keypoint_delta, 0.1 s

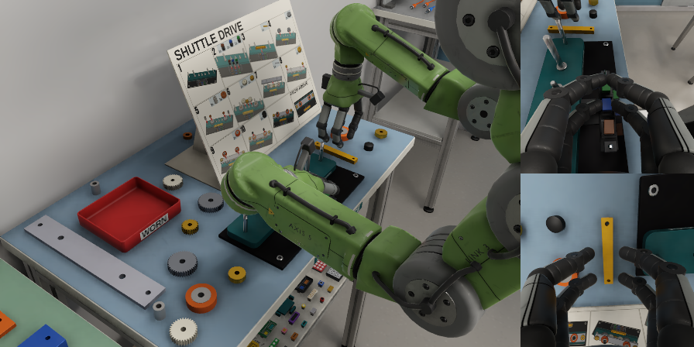R 188 597 959, 0 100 1, -62 1 -79, 27, tips 18 -22 146, 18 22 146, -18 21 146, -18 -22 146. L 129 594 749, 53 56 64, 77 -1 -63, 0, tips 18 6 146, 18 -7 146, -18 -12 147, -18 12 146. Base. Camera 1530, 1 59 80, 100 -2 0

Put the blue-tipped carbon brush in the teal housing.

R499503500t500501501i500500500m500500500r500500500 L500500500t500498499i500503499m500506498r500494498
